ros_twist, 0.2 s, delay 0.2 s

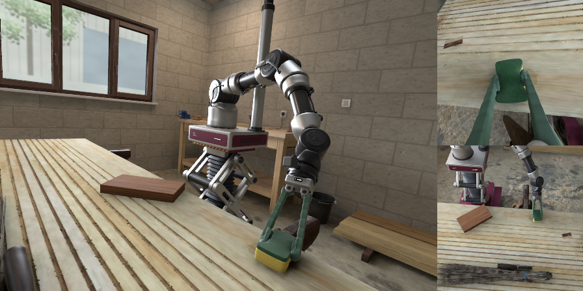R 454 628 774, 64 15 -75, 22 -97 0, 48. Camera 872 852 1037, -69 -71 -14, -72 68 9

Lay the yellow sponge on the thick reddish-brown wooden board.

twist: {linear: {x: 0.009, y: -0.082, z: -0.002}, angular: {x: 0.00, y: 0.00, z: 0.00}}
gripper: {position: 0.047}
